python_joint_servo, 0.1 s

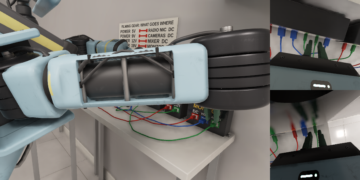R joints 137 58 -110 93 -94 67 -142, 617 -378 71, 38 -1 -92, -2 -100 0, 20. L joints 131 2 -102 72 -96 76 -108, 620 -37 74, 38 1 -92, 0 -100 0, 20. Torso joints 380. Base. Camera 20 -603 309, 65 71 -25, 75 -66 5
right.servo_j([2.394, 1.007, -1.919, 1.623, -1.646, 1.169, -2.486])
right.gripper.move(0.020)
left.servo_j([2.288, 0.035, -1.778, 1.255, -1.684, 1.318, -1.885])
left.gripper.move(0.020)
torso.move(0.380)
base.move(0.000, 0.000, 0.000)

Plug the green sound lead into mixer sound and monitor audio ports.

right.servo_j([2.467, 1.049, -1.888, 1.747, -1.638, 1.264, -2.416])
left.servo_j([2.358, 0.122, -1.746, 1.422, -1.655, 1.373, -1.821])
